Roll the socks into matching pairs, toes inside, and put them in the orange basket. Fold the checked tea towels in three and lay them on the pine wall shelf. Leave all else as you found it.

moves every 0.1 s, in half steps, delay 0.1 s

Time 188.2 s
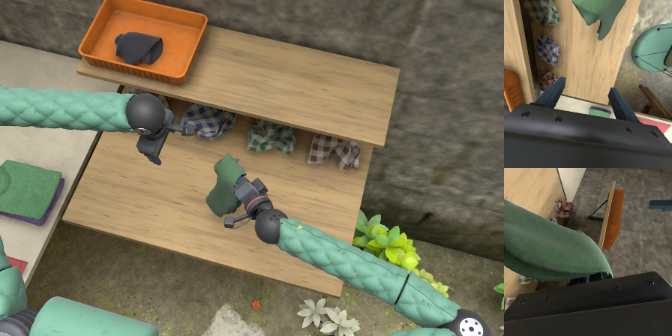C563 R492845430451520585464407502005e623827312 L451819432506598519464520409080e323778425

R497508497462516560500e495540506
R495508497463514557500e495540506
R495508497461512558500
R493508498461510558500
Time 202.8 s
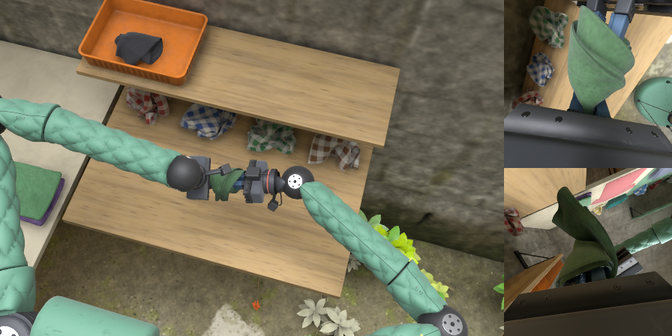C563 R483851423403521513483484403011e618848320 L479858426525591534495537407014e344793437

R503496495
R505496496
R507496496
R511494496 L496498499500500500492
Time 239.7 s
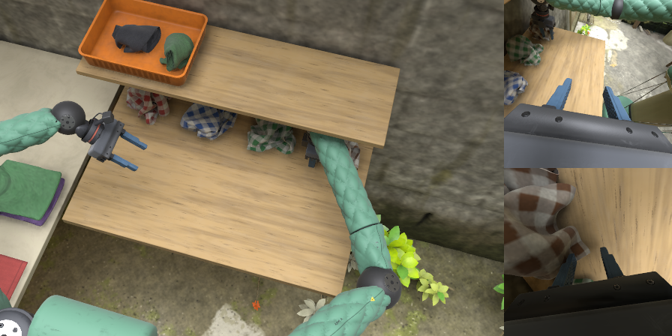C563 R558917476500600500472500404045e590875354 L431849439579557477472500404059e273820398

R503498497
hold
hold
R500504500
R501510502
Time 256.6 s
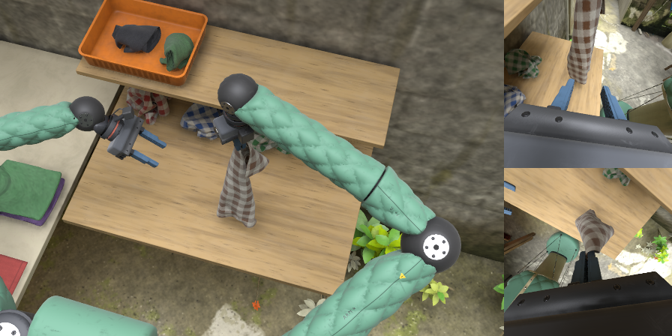C563 R499807425500600500589500545003e596776347 L446838436579557477472500404050e284814408

R501496498500540500500 L526478490502498499497
R501496496502540499500 L526478490
R501498496502538499500 L526480490500500500500
R501498498500538500500 L527480492
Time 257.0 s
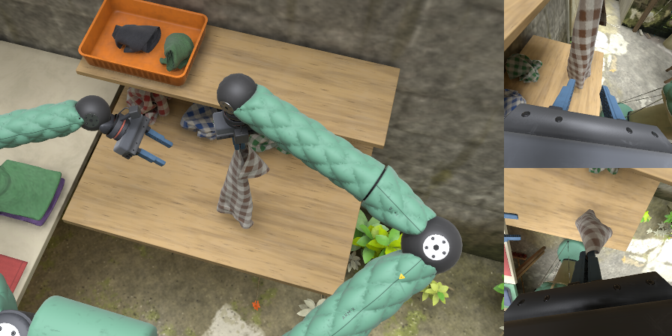C563 R499807425500600500599500515003e595773346 L452834434579557478472500404047e287811411

R501498498500538500500 L527480492500500500497
R501498498500538500500e494490502 L524478490e527486519
R501496496500538500500 L526478488e527484519
R501496496501538502500 L526478488
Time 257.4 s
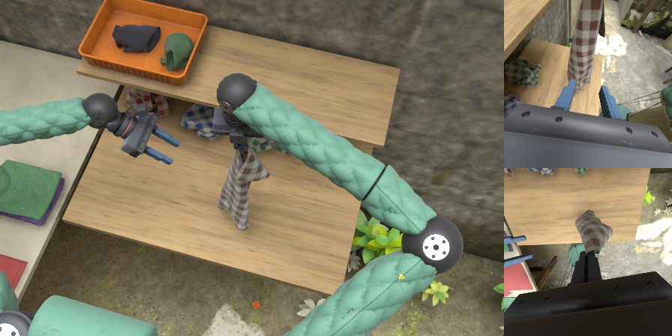C563 R499807425501600500599499487003e595770345 L457830433579557477472500404044e291809414

R501496496502540501500 L526480490500500500497
R503498497502540499500 L527480492
R501498498500538500500 L527480492
R501498498500538500500e492490502 L524480490
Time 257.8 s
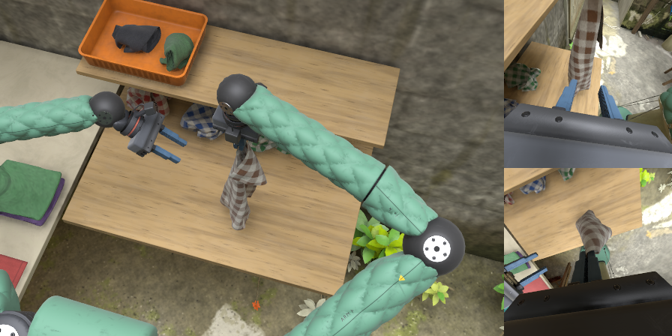C563 R499807425501600500591500459003e594768344 L462826431579557477472500404041e296805417

R501496498500538500500 L524478490500500500496
R501494496500538500500 L524478490
R501496496500538500500 L526478490e528484517
R501498498502538499500 L526480490
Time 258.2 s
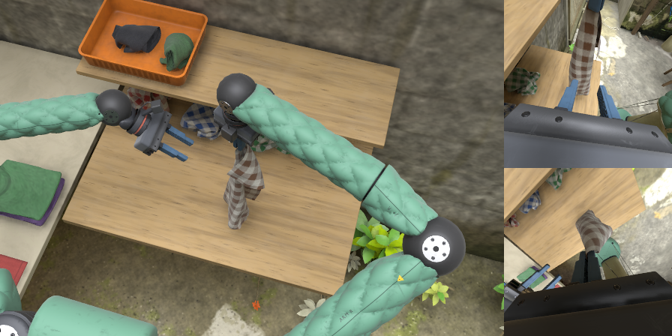C563 R499807425500600500577499436003e594765342 L467822430579557477472500404037e300803419

R501498498502538499500 L526480490
R501498498500532500500 L520484492
R501496498501522502500e493494504 L515486493500500500497
R501496496501512502500 L507492496500500500497
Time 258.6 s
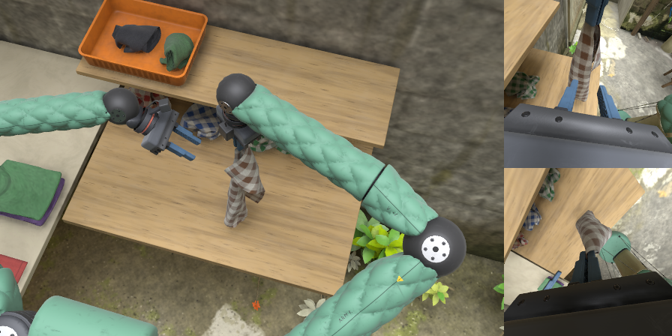C563 R499807425501600500559499419003e593763341 L472819429579557477472500404037e304799422

R501496496
hold
hold
hold
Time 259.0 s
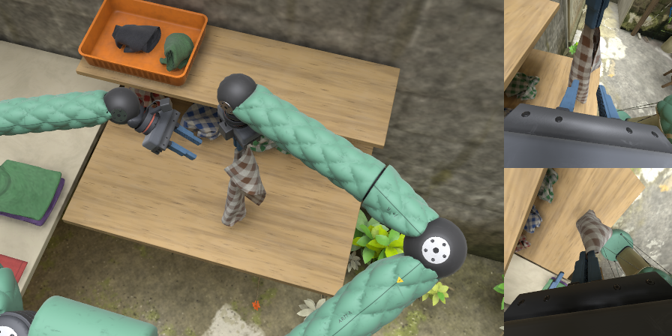C563 R499807425500600500556500417003e593761340 L472819429579557477472500404034e305799422

hold
hold
L501496496
R499498498 L500496494
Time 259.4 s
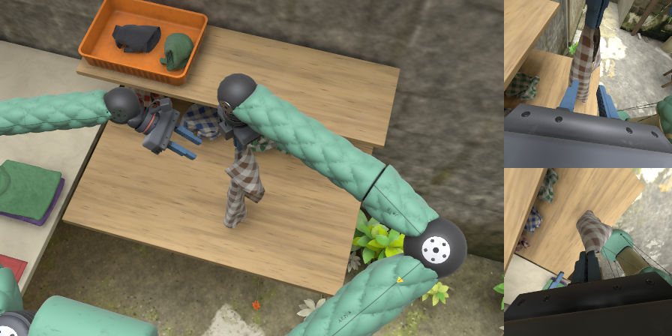C563 R499807425500600500556500417003e593761340 L472819429579557477472500404034e305799422

hold
hold
hold
hold
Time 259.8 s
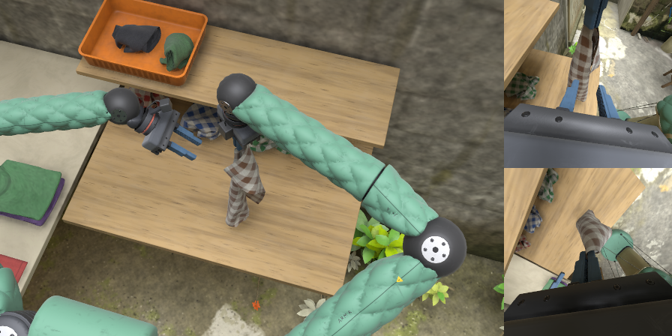C563 R499807425500600500556500417003e593761341 L472819429579557477472500404034e305799422

hold
hold
hold
hold
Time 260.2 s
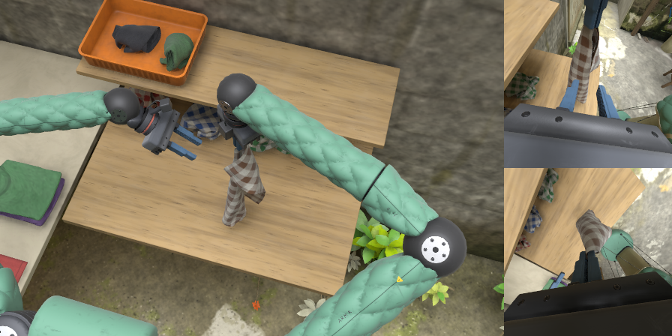C563 R499807425500600500556500417003e593761341 L472819429579557477472500404034e305799422

hold
hold
hold
hold
hold
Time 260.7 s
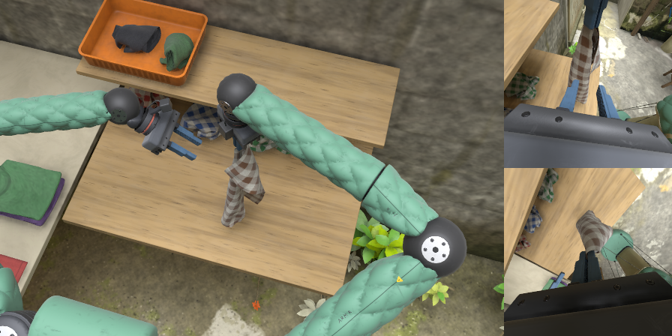C563 R499807425500600500556500417003e593761341 L472819429579557477472500404034e305799422

hold
hold
L509500495500504500500
L519504494500512500496
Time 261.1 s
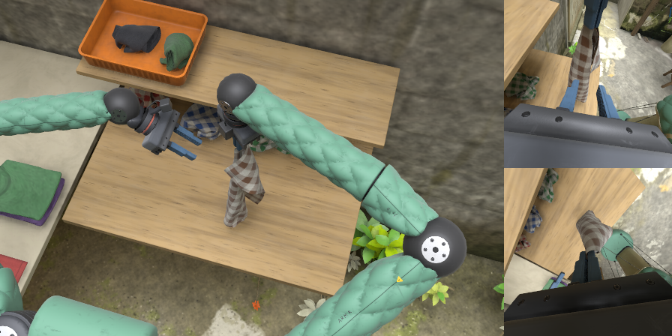C563 R499807425500600500556500417003e593761341 L472819429579557477472500404034e305799422

L531510493500520500500
R501498498 L537512491500524500493
L540516486502526499500e562530538
L537516484502526499497e563528535
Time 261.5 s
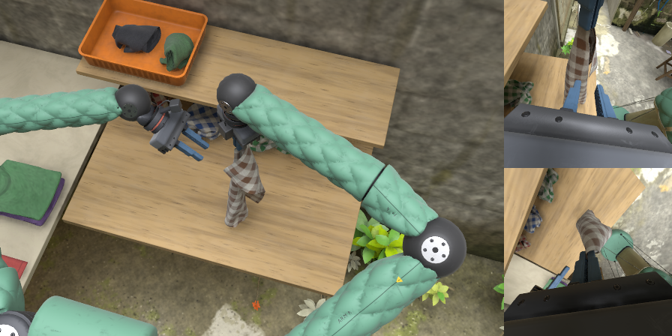C563 R499807425500600500556500417003e593761341 L478821428575557467460500408027e312803427

L534516481500528500500e561532534
L532516482500526500500e562530531
L532518482500516500500
L532520480
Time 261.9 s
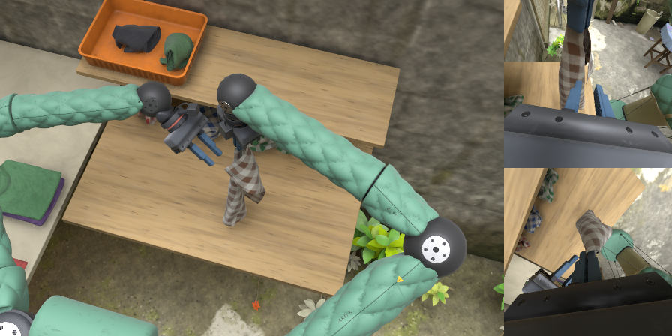C563 R499807425500600500556500417003e593761341 L485825425567557454443500418024e324807433

L527520479
L526520475
L519518480
L514514483
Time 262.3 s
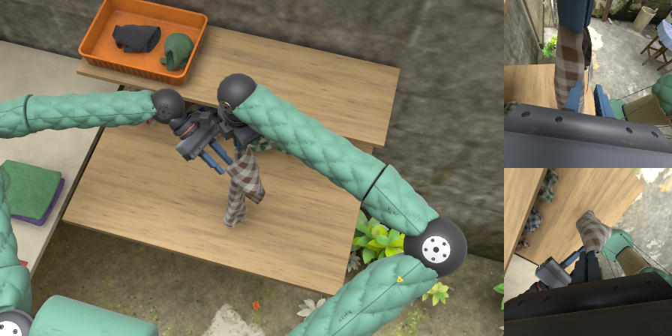C563 R499807425500600500556500417003e593761341 L491830421566557452441500419024e330809436

L507506489e516504505
hold
hold
hold
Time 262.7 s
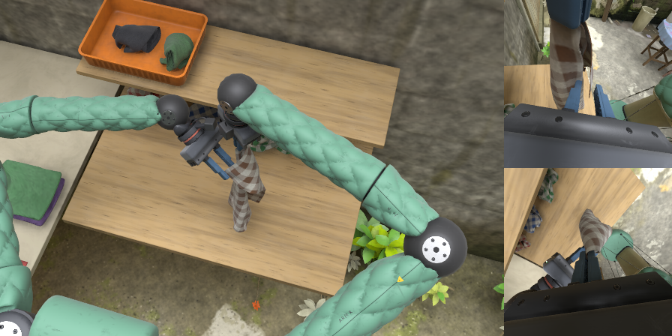C563 R499807425500600500556500417003e593761341 L493832419566557452441500419024e331809437

hold
hold
L498498499
hold
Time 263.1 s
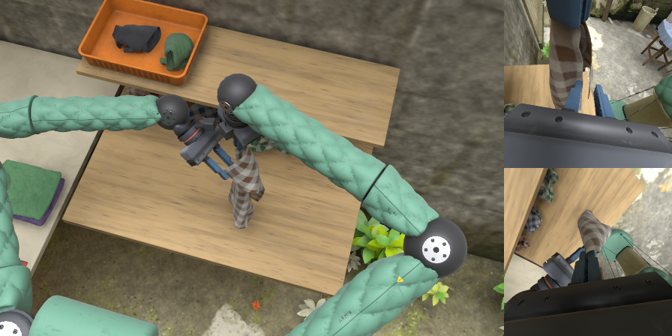C563 R499807425500600500556500417003e593761341 L493832419566557452441500419024e331809437

hold
hold
hold
hold
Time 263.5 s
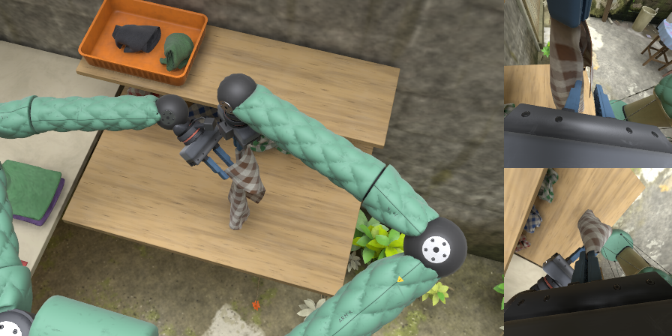C563 R499807425500600500556500417003e593761341 L493832419566557452441500419024e331809436

hold
hold
hold
hold
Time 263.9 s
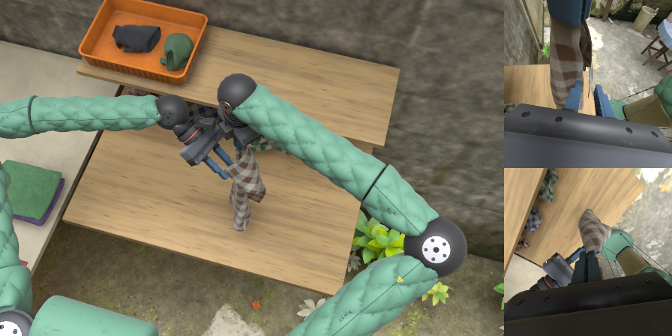C563 R499807425500600500556500417003e593761341 L493832419566557452441500419024e331809436

hold
hold
hold
L501496496500500500492
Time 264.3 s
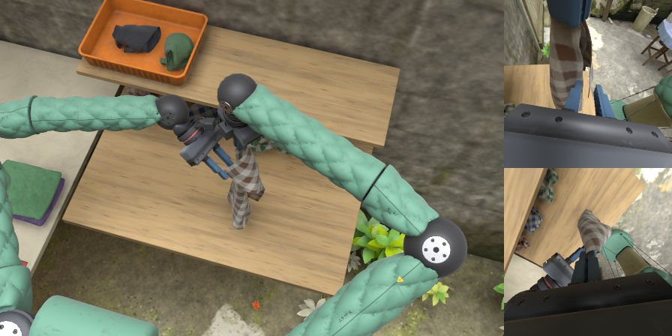C563 R499807425500600500556500417003e593761341 L493832419566557452441500419024e331809436

L505498494500500500476
hold
L501498496
hold
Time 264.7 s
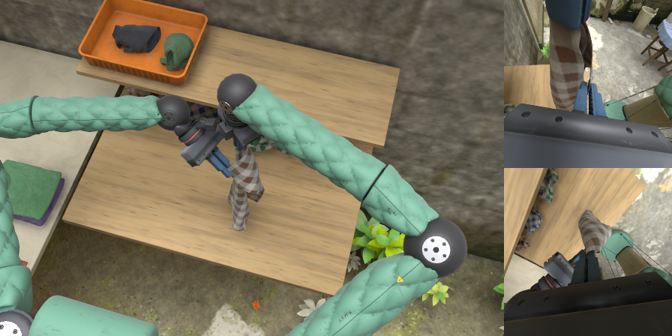C563 R499807425500600500556500417003e593761341 L494832419566557452441500419002e332809437

hold
hold
hold
hold
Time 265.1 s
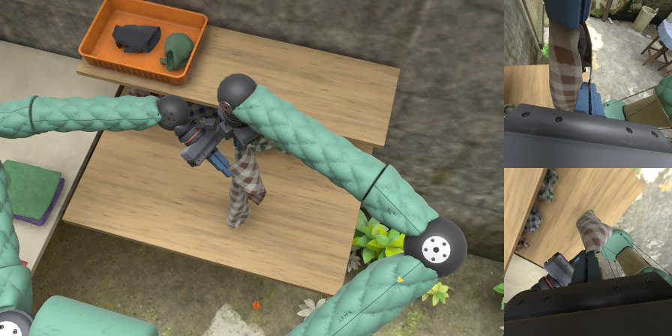C563 R499807425500600500556500417003e593761341 L494832419566557452441500419002e332809437

hold
hold
hold
hold
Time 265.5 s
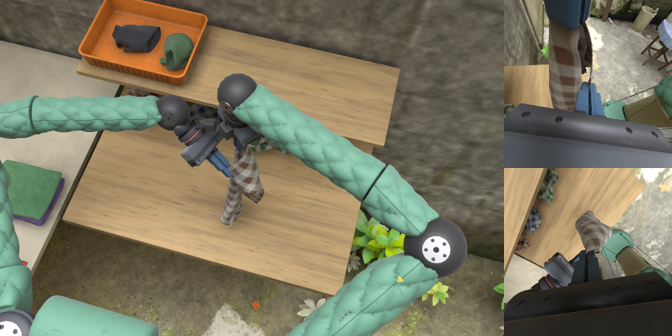C563 R499807425500600500556500417003e593761341 L494832419566557452441500419002e332809437

hold
hold
hold
hold
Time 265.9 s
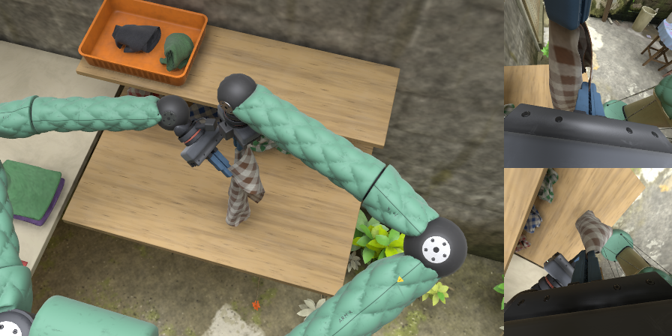C563 R499807425500600500556500417003e593761341 L494832419566557452441500419002e332809437

hold
hold
hold
hold
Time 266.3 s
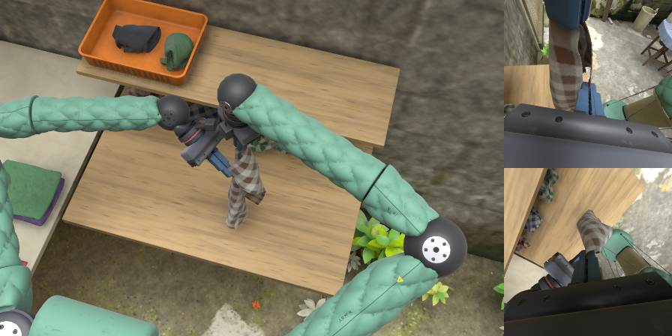C563 R499807425500600500556500417003e593761341 L494832419566557452441500419002e332809437

hold
hold
hold
hold
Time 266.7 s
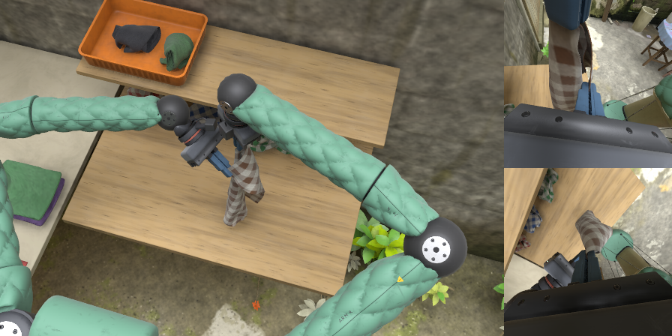C563 R499807425500600500556500417003e593761341 L494832419566557452441500419002e332809437

hold
hold
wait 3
R502496499500506500500 L500496500500494500500
R508496500500512500500 L498496501500486500500
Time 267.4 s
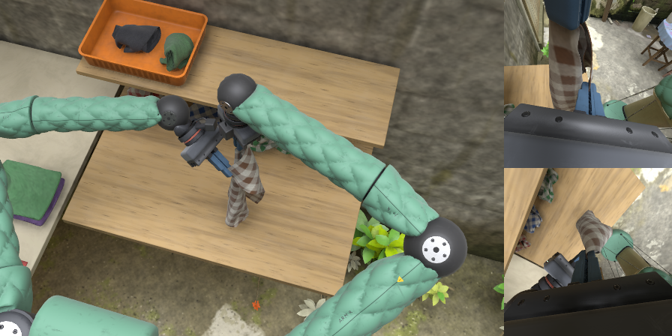C563 R499807425500600500556500417003e593761341 L494832419566557452441500419002e332809437

R513498500500516500500 L496496501502476501500
R516498499500522500500 L497496503503468503500e481460487
R519496500500524500500 L497494503501466504500
R521496500500526500500 L499494502501464504500e486436481
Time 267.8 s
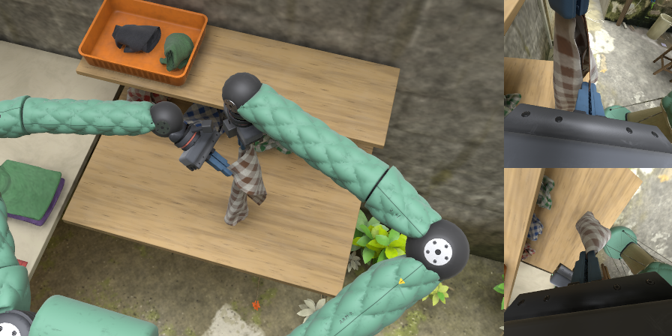C563 R501807426500600500546500411003e593761339 L493832419572558463454500411002e328803434

R521498502500526500500 L499494502503464503500
R521498502501526498500 L499492502503464503500
R521496502502524499500 L499494502501466504500e507412475
R523496501500524500500 L498492501501466504500
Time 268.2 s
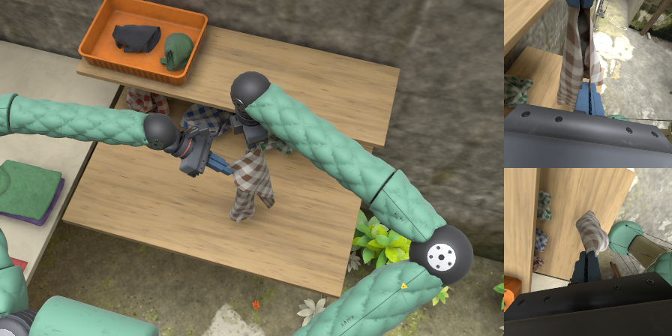C563 R506807426501600500527500404003e595761337 L493831421578560485482500402002e325787429

R525496501500526500500 L499492498500466506500
R525496501499528498500 L500492494499466509500e536390460
R525494501499528498500e499496496 L505490488499466511500e550390458
R525494501500528500500e499496496 L509490483499466511500e558404464
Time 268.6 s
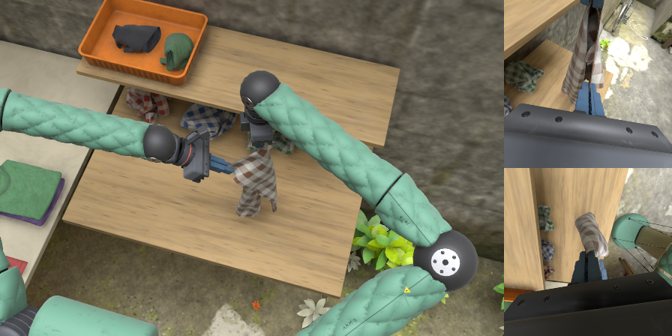C563 R511807427500600500507500400003e596761334 L494829421577563504506499400002e328763420

R527492500502528499500 L514488479497466511500e563424472
R528492502501528498500 L520486475497466511500e569438479
R528494502499530498500 L525484472497466511500e574446484
R526496503499530498500 L528482468497466511500e581450484
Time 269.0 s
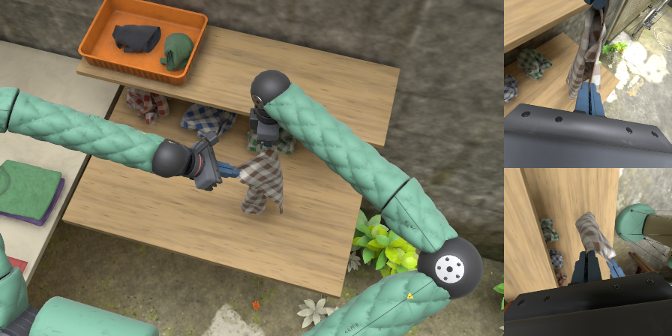C563 R517807428500600500487500401003e597760331 L498826416570569520529499404002e340744412

R526494503500528500500 L530480468497466509500e584452481
R525496501502528499500 L532478469497466509500e587450476
R525496499502528499500 L532478474497466509500
R525496501499530498500 L532476476497466511500
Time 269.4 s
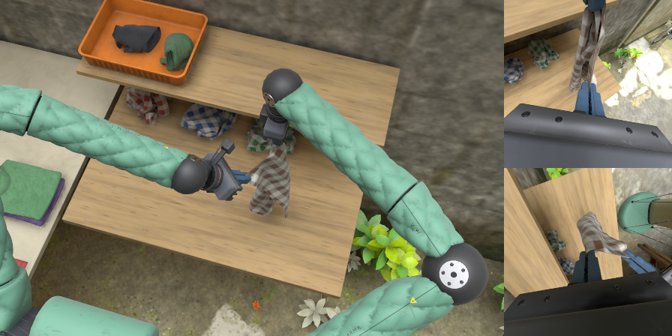C563 R522807428500600500469500405003e599759328 L504823412560573532549499413002e356732407

R523496501499530498500 L532476480493468511500
R521498502500530500500 L532476482490468509500
R522498504500530500500 L533476484488468508500e575480479
R524496503500530500500 L535476483488470508500e575484479
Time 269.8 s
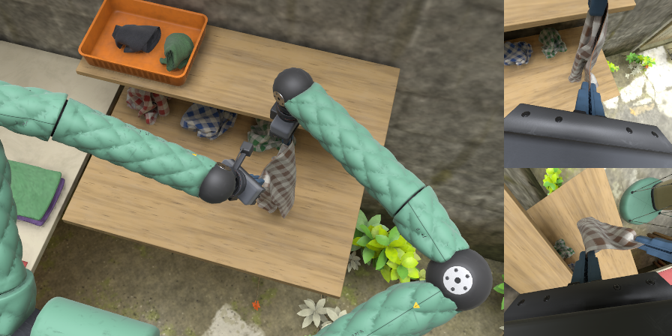C563 R529807429500600500447500415003e600759325 L512818407543580542570499429002e372723400

R525496501500532500500 L536474481486470508500e576490483
R525496499502530499500e499496496 L538474480486470510500
R521496500501528498500e489478493 L536474481488472508500
R517496501499524498500e468442485 L532476482490474507500
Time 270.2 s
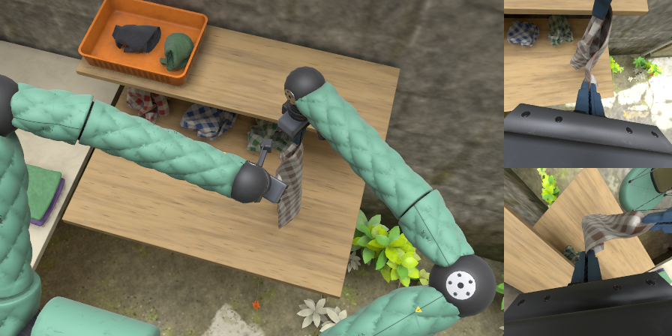C563 R534807430500600500431500428003e601759322 L520814404530586541583498444002e386719394

R515496502500524500500e442406476 L530476482490476507500
R519494500500528500500e422384470 L536474481490474507500
R521492500502528499500e420394476 L537474483490474507500
R521494500502522499500e432424489 L533478484491478505500
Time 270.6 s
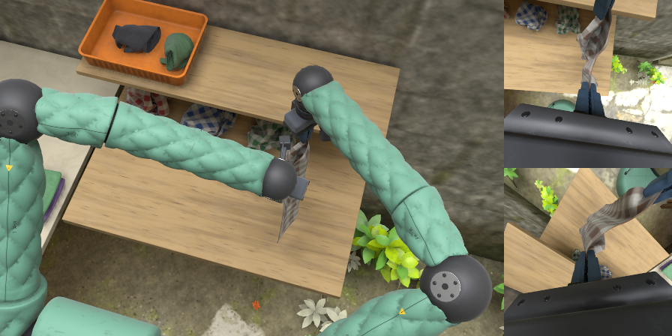C563 R539807430500600499419499442003e590740315 L528810401518591539592499461002e398718390

R515496500502514499500e454456501 L524484489493484504500
R506498500499508498500e478486511
Re494500514 L500496500
R496498499500500500500
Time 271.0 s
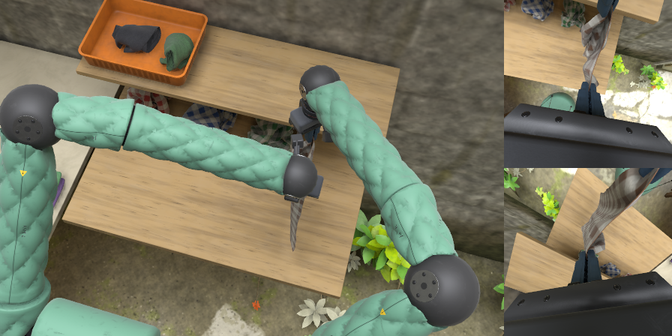C563 R543807430500600500412500452003e580728311 L533807398510593536596501472002e406718387

hold
hold
hold
R493494496 L497496497
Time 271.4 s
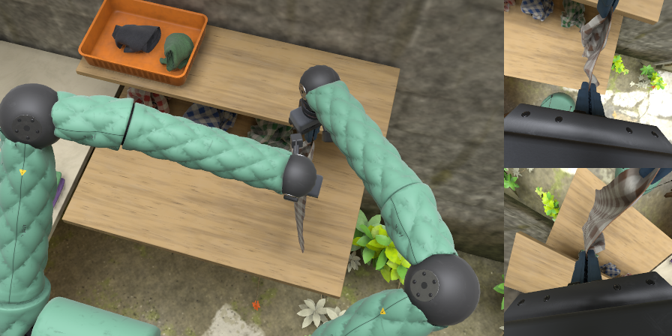C563 R542807430500600500412500452003e580728311 L533807398510593536596500471002e406718387

R491496499 L495496497
hold
hold
hold
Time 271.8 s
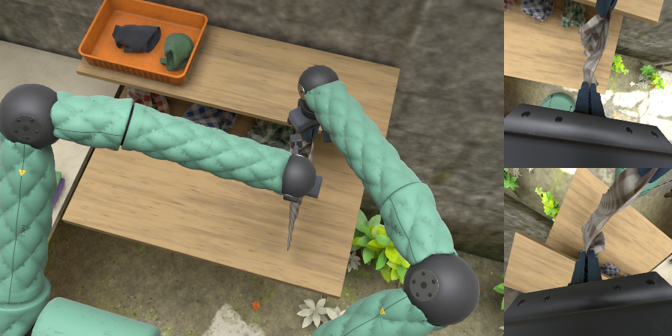C563 R542807430500600500412500452003e580728311 L533807398510593536596500471002e406718387

hold
hold
hold
hold
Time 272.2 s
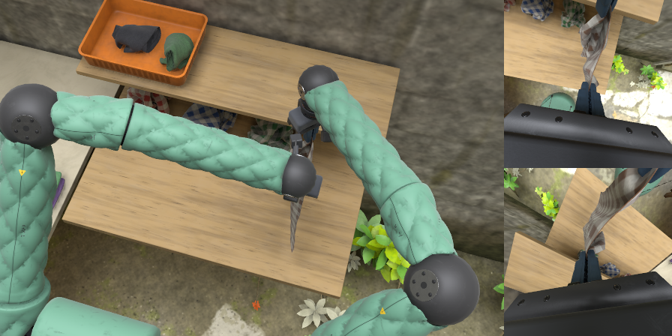C563 R542807430500600500412500452003e580728311 L533807398510593536596500471002e406718387

hold
hold
hold
hold
